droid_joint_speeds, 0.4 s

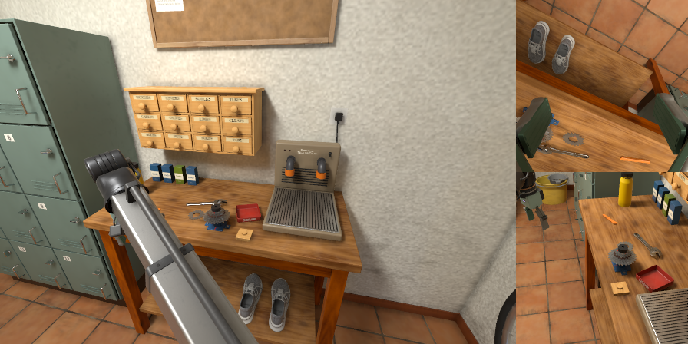R joints -60 116 186 148 -10 -113 -154, 446 607 192, 16 -4 -99, -49 86 -11, 96. Torso joints 461. Base. Camera 46 190 606, 89 20 -41, 22 -98 0

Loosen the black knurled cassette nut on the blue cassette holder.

[0.00, 0.00, 0.001, 0.001, 0.00, 0.00, 0.00, 0.00, 0.000, 0.085, -0.001, 0.000]
